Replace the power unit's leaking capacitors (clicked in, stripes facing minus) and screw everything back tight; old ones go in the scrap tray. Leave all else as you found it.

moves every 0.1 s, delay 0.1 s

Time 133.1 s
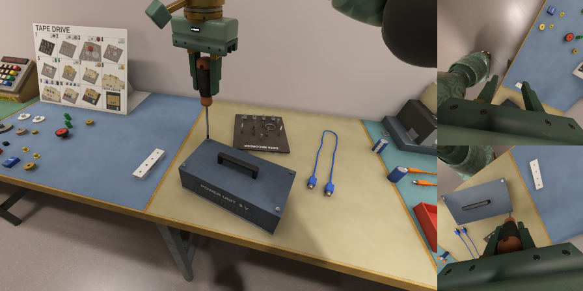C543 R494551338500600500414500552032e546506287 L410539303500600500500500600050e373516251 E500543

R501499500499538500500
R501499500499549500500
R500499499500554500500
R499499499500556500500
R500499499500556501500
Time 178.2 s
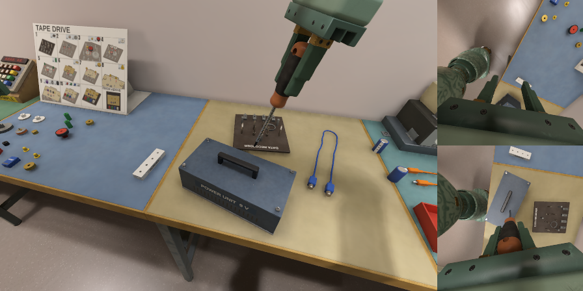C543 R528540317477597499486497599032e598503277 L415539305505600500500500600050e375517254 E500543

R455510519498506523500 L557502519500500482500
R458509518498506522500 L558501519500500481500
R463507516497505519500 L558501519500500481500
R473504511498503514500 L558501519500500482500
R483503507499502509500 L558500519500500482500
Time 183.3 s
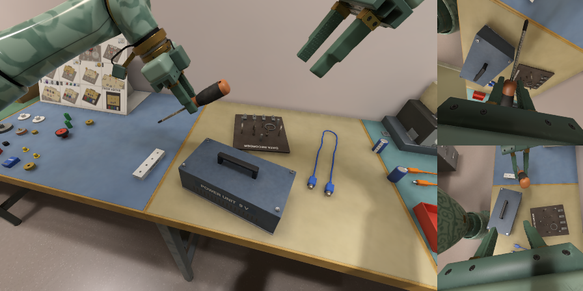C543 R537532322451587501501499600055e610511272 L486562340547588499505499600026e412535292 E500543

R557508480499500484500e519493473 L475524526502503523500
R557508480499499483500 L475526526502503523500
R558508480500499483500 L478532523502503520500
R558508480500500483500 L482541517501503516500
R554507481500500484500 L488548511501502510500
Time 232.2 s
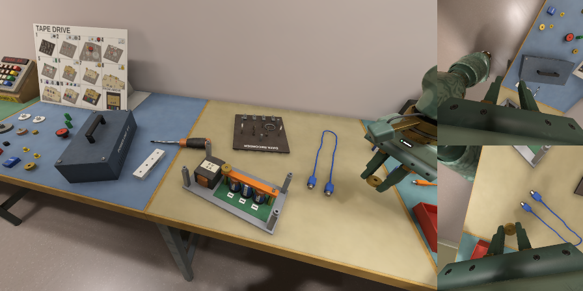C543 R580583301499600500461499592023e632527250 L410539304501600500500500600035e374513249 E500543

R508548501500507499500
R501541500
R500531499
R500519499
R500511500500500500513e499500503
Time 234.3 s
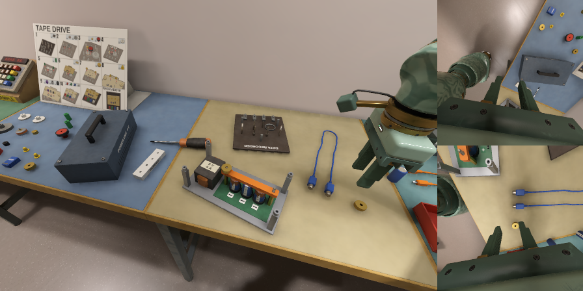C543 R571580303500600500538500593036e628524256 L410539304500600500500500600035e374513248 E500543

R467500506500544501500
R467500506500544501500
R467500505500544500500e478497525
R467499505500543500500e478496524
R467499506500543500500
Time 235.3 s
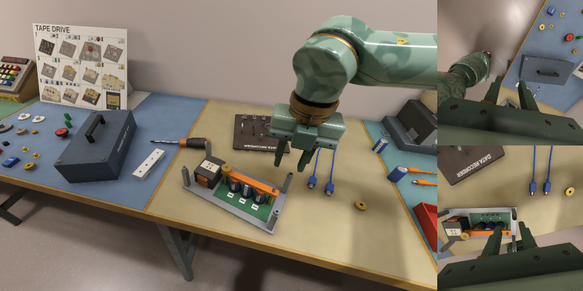C543 R538580310500600499595500470036e605523282 L410539303500600500500500600035e374513248 E500543

R468500506501544500500
R467500505500543501500
R467499505500543501500
R467499505500544500500
R467500506500543500500
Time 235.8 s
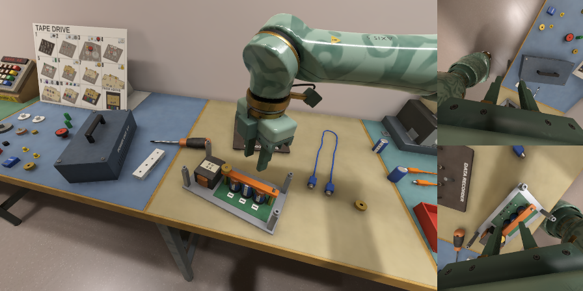C543 R519580313500600500539500408036e590526291 L410539303500600500500500600035e374513248 E500543

R468502506500542500500
R472504505500538500500
R482508503500525500500
R493510501
R499507500501502501500
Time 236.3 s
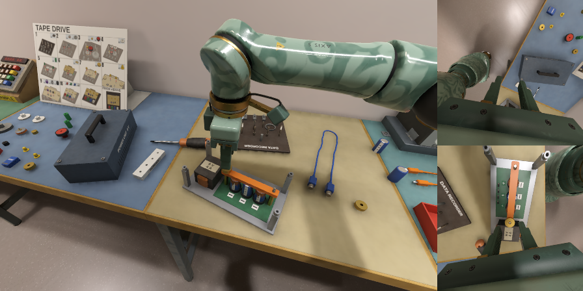C543 R506583316501600499479500402036e575530296 L410539303500600500500500600035e374513248 E500543

hold
hold
hold
R501507500500500500497
R501514500
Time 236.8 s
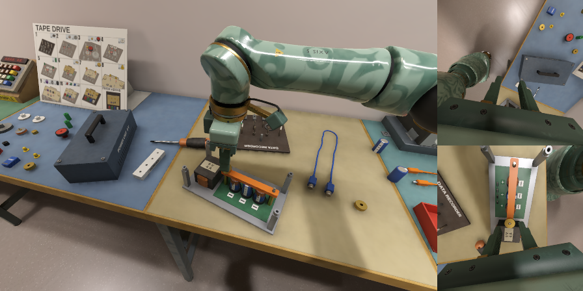C543 R505584316500600500479500402035e575531296 L410539303500600500500500600035e374513248 E500543

R501517500
R501514499
R500508499
hold
hold
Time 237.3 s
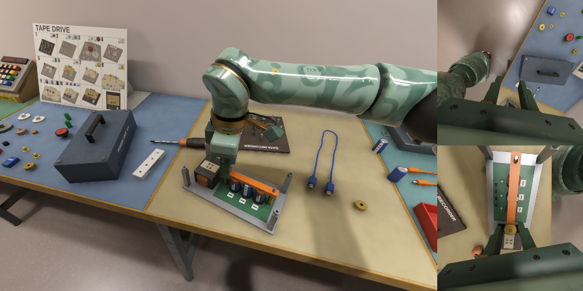C543 R506591316500600500479500402033e576535296 L410539303500600500500500600035e374513248 E500543

R500499500500500500493
hold
hold
R501499499500500500493
hold
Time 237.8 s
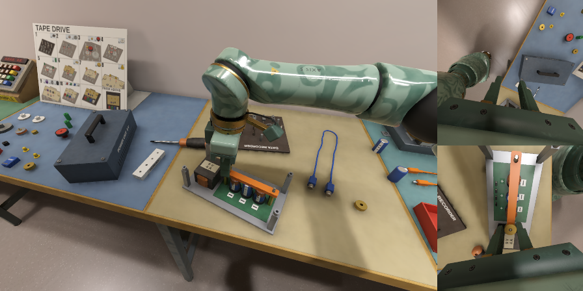C543 R506591316500600500479500402023e576535296 L410539303500600500500500600035e374513248 E500543

R501500500500500500493
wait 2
R501500500500498500500
R501499500500489500500
R501499500500477500500
R500499500500462500500
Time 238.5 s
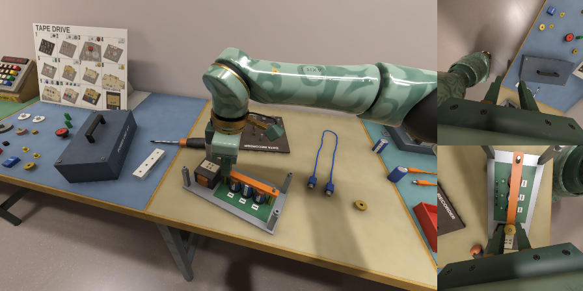C543 R506591316499600500485500401022e576535296 L410539303500600500500500600035e374513248 E500543

R500499500501450500500
R500499500501444500500
R500499500501443500500
R500499500501443500500
R500499500501444500500
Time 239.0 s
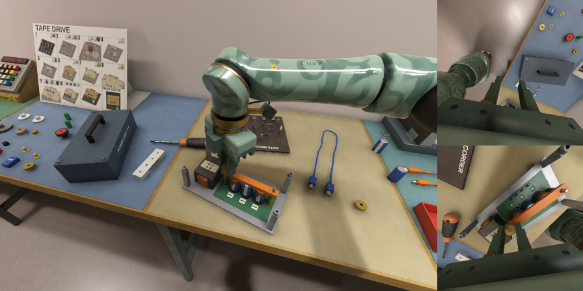C543 R506591316500600499557500418022e575531296 L410539303500600500500500600035e374513248 E500543

R500499500501444500500
R500499500501443500500
R500499500501443500500
R501499500501443501500
R501499500501444501500
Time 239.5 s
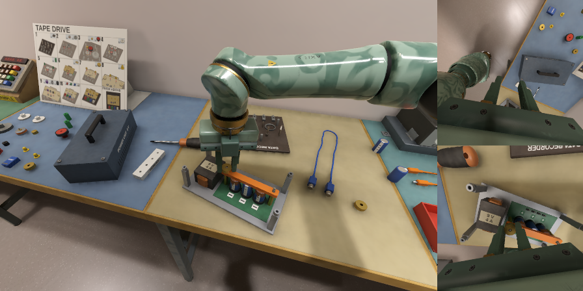C543 R506591316500600500599500516022e574526295 L410539303500600500500500600035e374513248 E500543

R501499500500444500500
R501499500500444500500
R501499500501443500500
R501499500501443500500
R501499500501444500500
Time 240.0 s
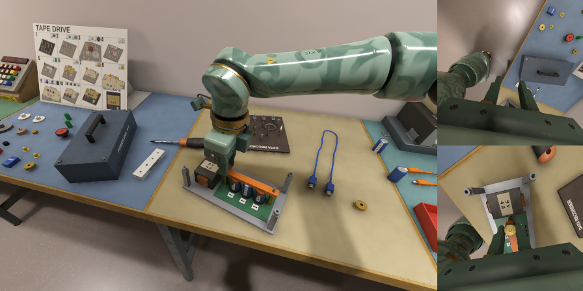C543 R506591316500600500538500593022e574523294 L410539303501600500500500600035e374513248 E500543

R501499500501444500500
R501499500501443500500
R501499500501443500500
R501499501501444500500
R501499501501444500500
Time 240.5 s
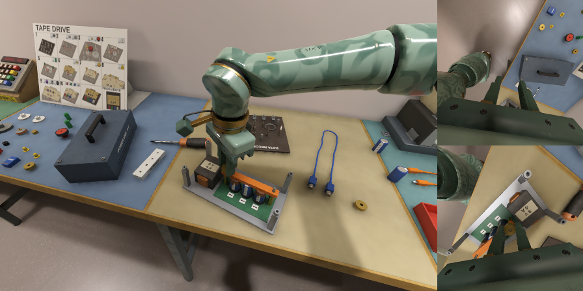C543 R506591316499600499441500581022e573520294 L410539303501600500500500600035e374513248 E500543

R501499501501443500500
R501499501501443500500
R501499501501446500500
R501499501501455500500
R500499501501467500510
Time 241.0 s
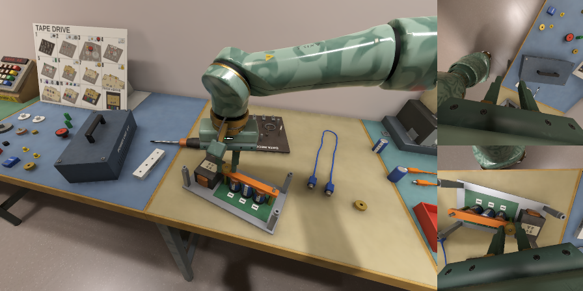C543 R506591316500600499400500493022e573518293 L410539303500600500500500600035e374513249 E500543

R500499501501482501500
hold
R500499501501499500500
hold
hold
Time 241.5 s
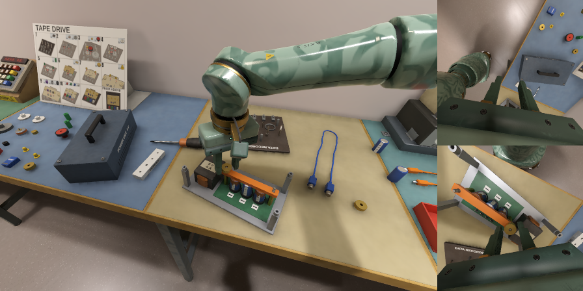C543 R506590316500600500407500462032e572518293 L410539303500600500500500600035e374513248 E500543

R500500499500502500500
R500500499500512500500
R500500499500524500500
R500499499500539501500
R501499499500550501500
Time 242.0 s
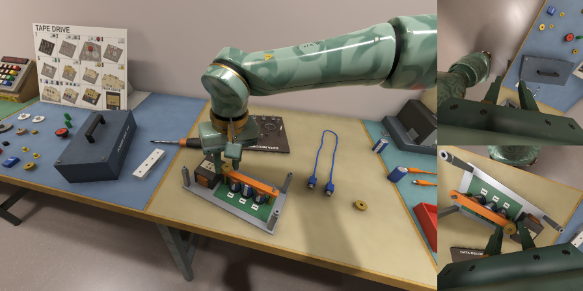C543 R506591316500600500402500478032e572518293 L410539303500600500500500600035e374513248 E500543

R501500500500555500500
R500500500500556500500
R500499500500556500500
R500499499500557500500
R500500499500557500500
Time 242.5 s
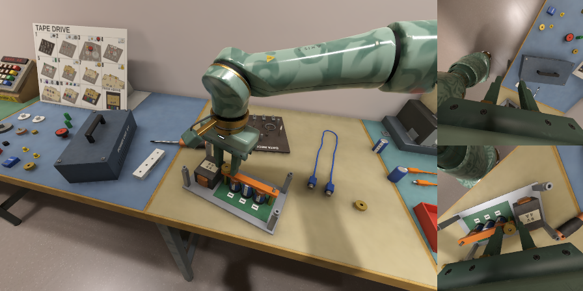C543 R506591316500600500426500567032e573520294 L410539303501600500500500600035e374513248 E500543

R500500499500556500500
R500499500500556501500
R500499500500557501500
R501500499500557500500
R500500499499556500500
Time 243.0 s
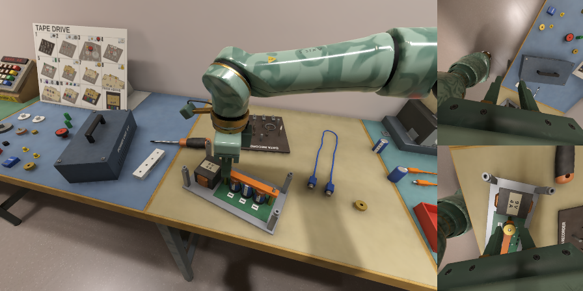C543 R506590316499600500519500598032e574522294 L410539303500600500500500600035e374513248 E500543

R500499499500556500500
R500499500500557500500
R500500499500557500500
R500500499500556500500
R501500499500556500500
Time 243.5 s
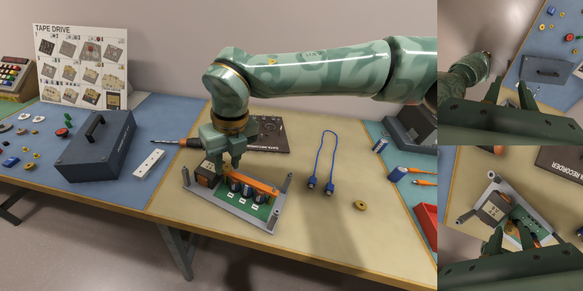C543 R506591316500600500594500535032e574525295 L410539303500600500500500600035e374513248 E500543

R500499500500556500500
R500499499499557500500
R500500500500557500500
R501500500500556500500
R501500499500556500500
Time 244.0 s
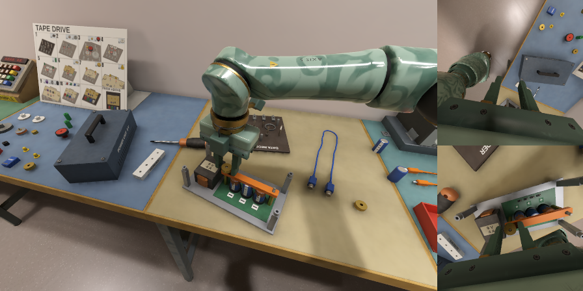C543 R506590316500600500585500447032e575529296 L410539303500600500500500600035e374513248 E500543

R500499499500556500500
R500500499500555500500
R500500500500545500500
R500500499499533500500
R500499499500518500500
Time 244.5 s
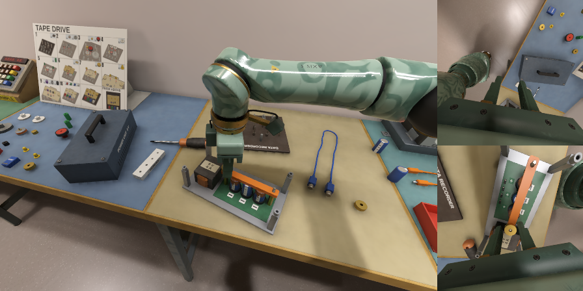C543 R506591316500600500495500400032e576533296 L410539303500600500500500600035e374513248 E500543

hold
hold
hold
R500500500500500500493
hold
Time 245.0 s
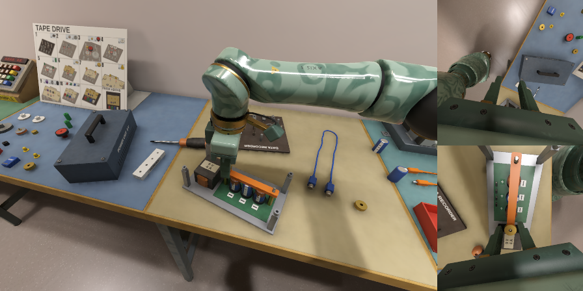C543 R506591316500600500479500402032e576534296 L410539303500600500500500600035e374513248 E500543

R500499499500500500493
hold
R500499500
hold
R500499500500494500493
R500499500500483500504
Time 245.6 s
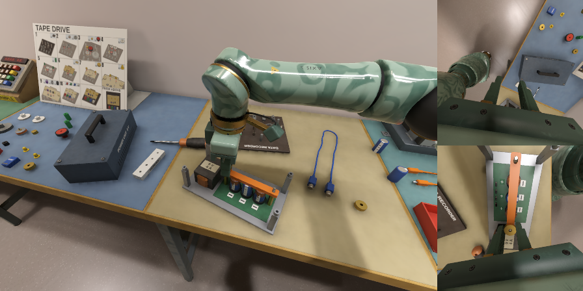C543 R506591316500600500479500402023e576534296 L410539303500600500500500600035e374513248 E500543

R500499500500469500500
R500499500500455500500
R500499500500447500500
R500499500500444500500
R500499500500443500500
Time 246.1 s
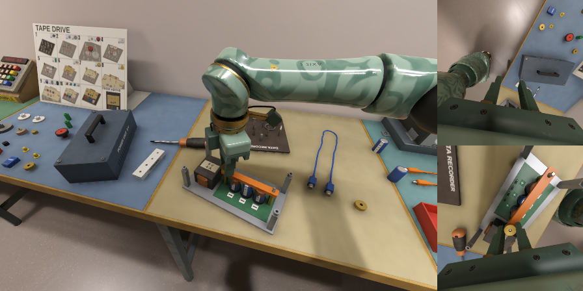C543 R506591316500600500539500408023e575531296 L410539303500600500500500600035e374513248 E500543

R500499500501443500500
R500499499501444500500
R500499499500444500500
R500499499500443500500
R500499499500443500500
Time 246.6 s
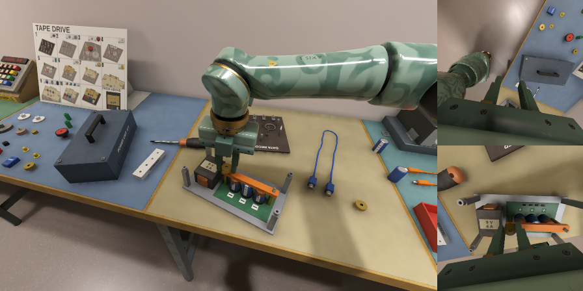C543 R506591316500600500599500485023e575526295 L410539303500600500500500600035e374513248 E500543

R501499499500443500500
R501499499500444500500
R501499499500444500500
R501499500501444500500
R501499500501443500500
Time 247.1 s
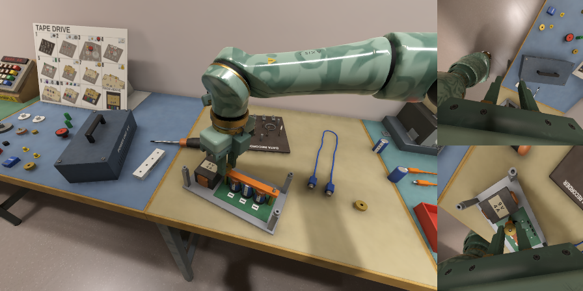C543 R506591316500600500564500577023e574523294 L410539303501600500500500600035e374513248 E500543

R501499500500443500500
R501499500500444500500
R501499500501444500500
R500499500501443500500
R500499500501443500504
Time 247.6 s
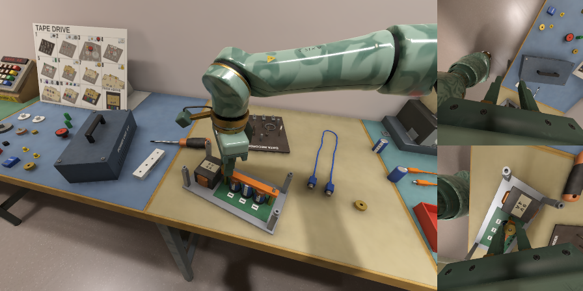C543 R506591316500600500468500595022e573520294 L410539303500600500500500600035e374513248 E500543

R500499500501443500500
R500499500501444500500
R500499500501444500500
R500499500500443500500
R500499500500449500500
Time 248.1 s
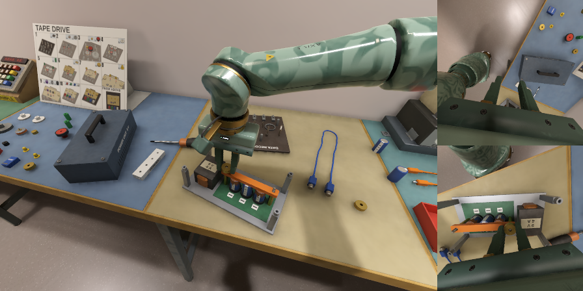C543 R506591316500600500403500523022e573518293 L410539303500600500500500600035e374513248 E500543

R500499500500460500500
R500499500501475500510
R500499500501489500500
R501499500500497500500
hold
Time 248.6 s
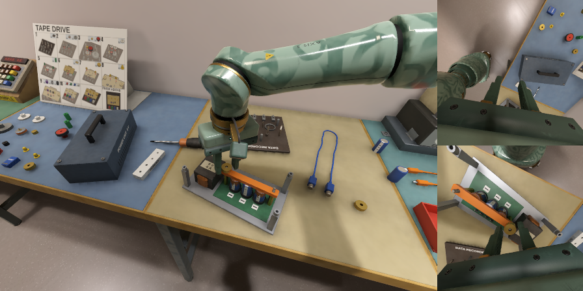C543 R506590316500600500407500463032e572517293 L410539303500600500500500600035e374513248 E500543

R500500499500506500500
R500500499500517500500
R500500499500532500500
R500499500500545500500
R500500499500553500500
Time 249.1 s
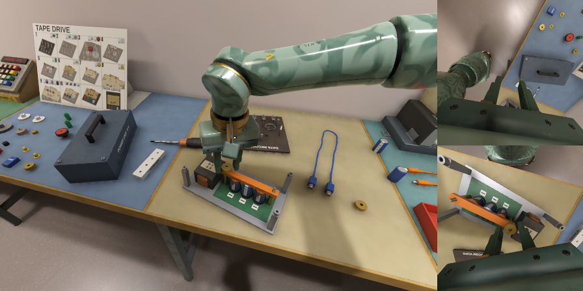C543 R506590316500600500402500478032e573518293 L410539303500600500500500600035e374513248 E500543

R500500499500556501500
R501500499500557501500
R501499500500557500500
R500499500499556500500
R499499499499556500500
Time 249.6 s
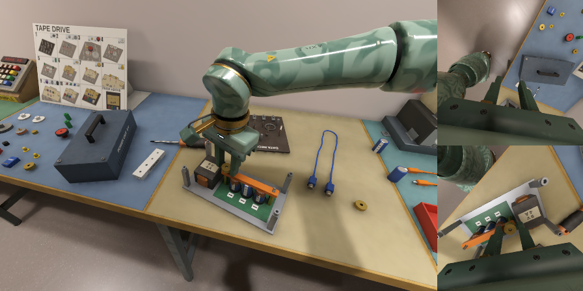C543 R506590316500600500434500575032e573519294 L410539303500600500500500600035e374513248 E500543

R500500499500557500500
R500500499500557500500
R500499499500556500500
R500499500500556500500
R501500500500556500500
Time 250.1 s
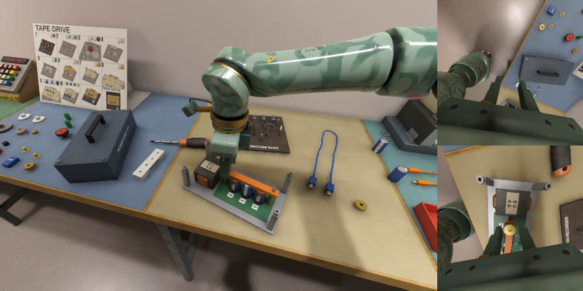C543 R506590316500600500529500596032e574522294 L410539303500600500500500600035e374513248 E500543

R500500499500557500500
R500499499500557500500
R500499499500556500500
R500500499500556500500
R501500500500557500500
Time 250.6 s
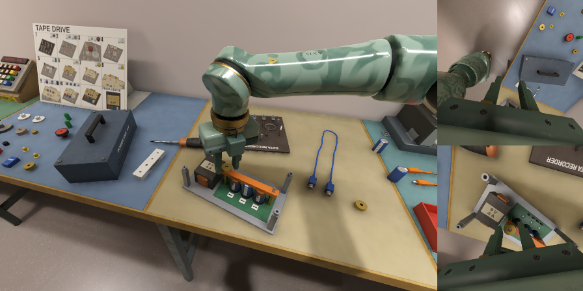C543 R506590316500600500597500525032e575525295 L410539303501600500500500600035e374513248 E500543

R501500500500557500500
R500499499500556500500
R500500499499556500500
R500499500499556500500
R500500500500557500500
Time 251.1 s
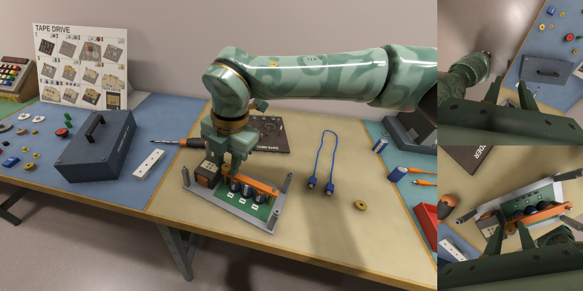C543 R506590316500600500572500431032e575528295 L410539303500600500500500600035e374513248 E500543

R500500499500557500500
R500500499500550500500
R500499499500539500500
R500499499500525500500
R500500499500512500500
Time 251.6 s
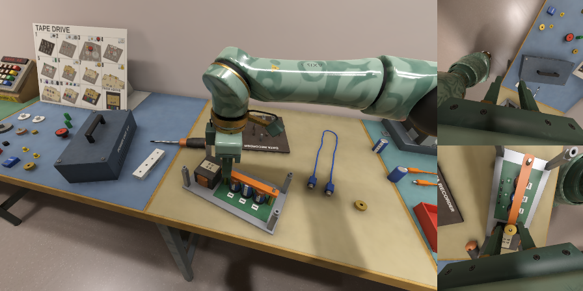C543 R506590316500600500489500401032e576533296 L410539303500600500500500600035e374513248 E500543

hold
hold
hold
R500499500500499500493
hold
hold
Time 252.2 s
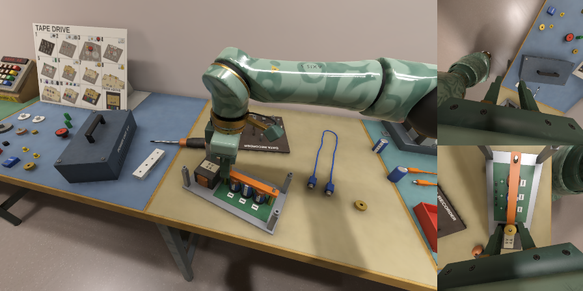C543 R506590316500600500479500402030e576533296 L410539303500600500500500600035e374513248 E500543

R500499499500500500493
hold
hold
R501499500500494500500
R501499500500483500493
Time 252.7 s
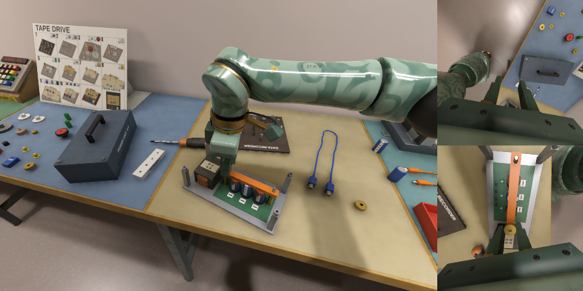C543 R506590316500600500479500402023e576533296 L410539303500600500500500600035e374513248 E500543

R500499500500469500504
R500499500500455500500
R500499500501447500500
R500499500501444500500
R501499500501444500500
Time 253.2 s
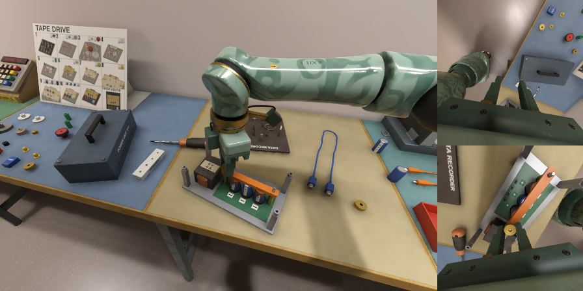C543 R506590316500600500540500408023e575530296 L410539303500600500500500600035e374513248 E500543

R500499500501444500500
R500499500501443500500
R500499500501443500500
R500499500500444500500
R501499500500444500500
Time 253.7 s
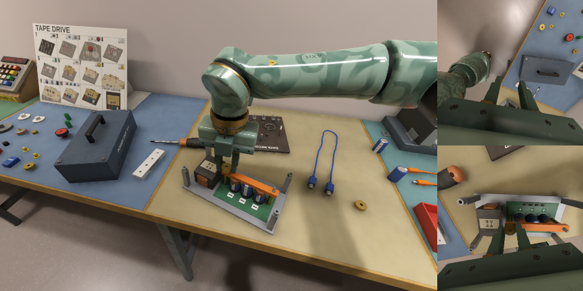C543 R506590316500600500597500476023e574526295 L410539303500600500500500600035e374513248 E500543

R501499500501443500500
R501499500501443500500
R501499500501443500500
R501499500500444500500
R501499500500444500500
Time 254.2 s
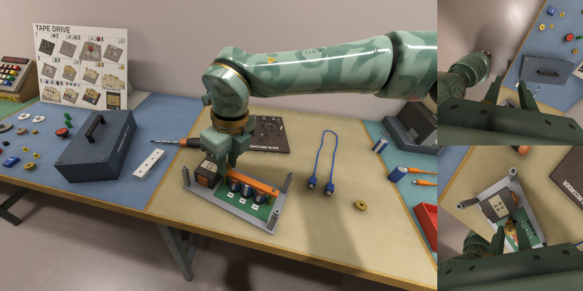C543 R506590316500600500564500577023e574523294 L410539303501600500500500600035e374513248 E500543

R501499500501444500500
R501499500501443500500
R501499500501443500500
R501499500501444500500
R501499500501444500500
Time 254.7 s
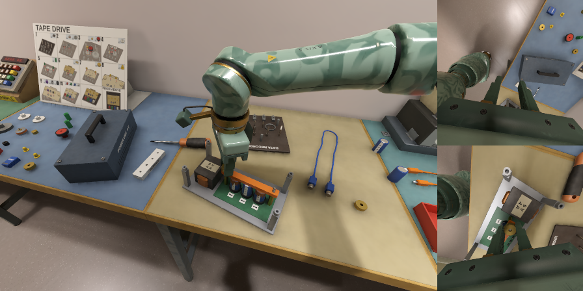C543 R506590316499600500468500595023e574520294 L410539303501600500500500600035e374513248 E500543

R501499500501443499500
R501499500501443499500
R501499500500444500500
R501499500500444500500
R500499500501450500500
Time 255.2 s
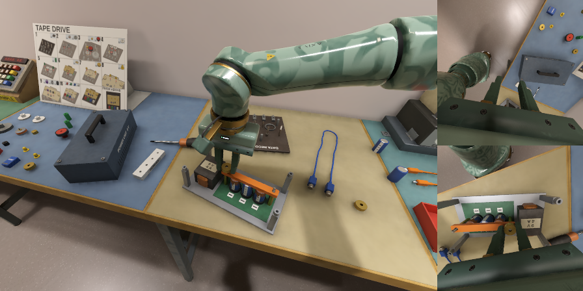C543 R506590316499600500403500522023e573518293 L410539303501600500500500600035e374513248 E500543

R500499500501460500500
R500499500500474500510
R500499500500488500508
R500500500
hold
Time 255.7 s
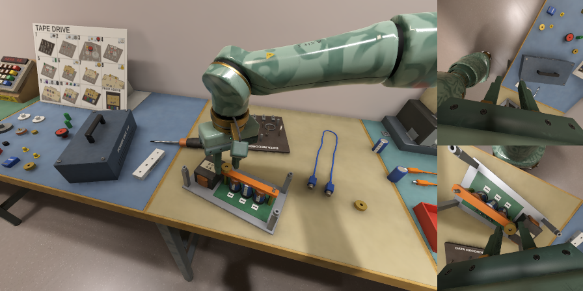C543 R506590316499600500407499462033e573517293 L410539303500600500500500600035e374513248 E500543

R501500500500507500500
R501499499500517500500
R500499499500531500500
R500499499500545500500
R500500500500554500500
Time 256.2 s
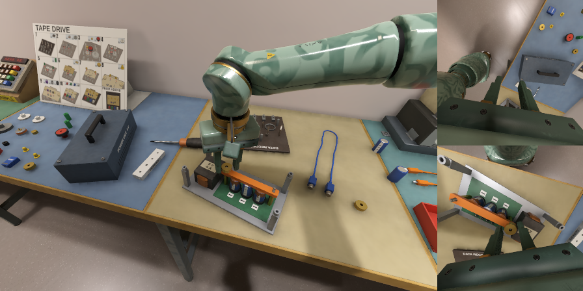C543 R506590316499600500401499485031e573518293 L410539303500600500500500600035e374513248 E500543

R500500500500556500500
R500500499499556500500
R500499499499557500500
R500499500500557500500
R500499500500556500500
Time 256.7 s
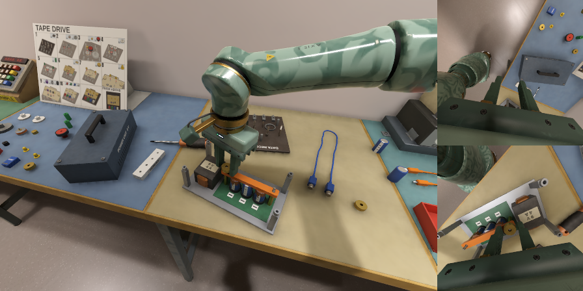C543 R506590316500600499426500567031e573519293 L410539303500600500500500600035e374513248 E500543

R501500499500556500500
R501500499500557500500
R500500499500557500500
R500499499500556500500
R500499499500556500500
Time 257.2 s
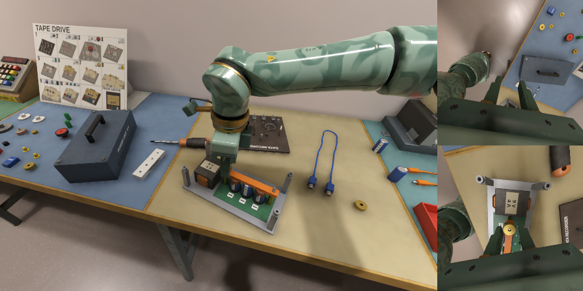C543 R506590316500600500529500596031e574521294 L410539303500600500500500600035e374513248 E500543

R500500499500556500500
R500500499500557500500
R500500500500557500500
R500499500500556500500
R500499500500556500500
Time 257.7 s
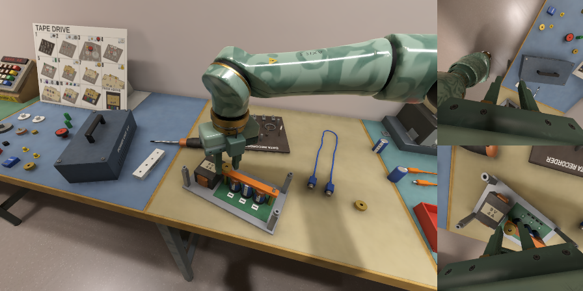C543 R506590316500600500597500525031e574524295 L410539303500600500500500600035e374513248 E500543

R500500499500557500500
R500500499500557500500
R501500499499556500500
R501499500500556500500
R500499500500556500500
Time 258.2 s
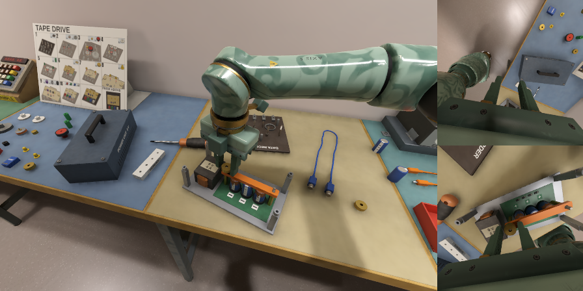C543 R506590316500600500572500431031e575528295 L410539303501600500500500600035e374513248 E500543

R500500499500556500500
R500500499500551500500
R500500499499540500500
R500499500500525500500
R500499499500511500500
